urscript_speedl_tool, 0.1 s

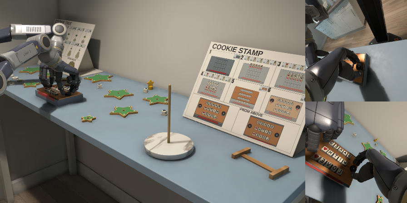R -350 418 1280, 0 100 0, 67 0 74, 29, tips 14 24 125, 24 68 126, 6 68 126, -10 40 59, -21 39 54. L -460 419 1393, 0 100 0, 22 0 98, 28, tips 16 -25 124, 25 -68 126, 7 -69 126, -10 -42 57, -22 -41 52. Base. Camera 473, 0 34 94, 100 0 0

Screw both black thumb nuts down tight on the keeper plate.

speedl(in_tool([-0.002, -0.004, 0.005, 0.04, 0.00, -1.82]), a=5) # right
rq_move(178) # right
set_thumb([0.000, 0.000, 0.000]) # right
set_index([0.000, 0.000, 0.000]) # right
set_middle([0.000, 0.000, 0.000]) # right
set_ring([0.000, 0.000, 0.020]) # right
set_little([-0.003, -0.010, 0.004]) # right
speedl(in_tool([-0.004, -0.003, -0.002, -0.01, 0.01, -1.78]), a=5) # left
rq_move(180) # left
set_thumb([0.000, 0.000, 0.000]) # left
set_index([0.000, 0.000, 0.000]) # left
set_middle([0.000, 0.000, 0.000]) # left
set_ring([0.001, 0.005, 0.020]) # left
set_little([-0.001, -0.004, 0.014]) # left
set_base([0.000, 0.000, 0.00])
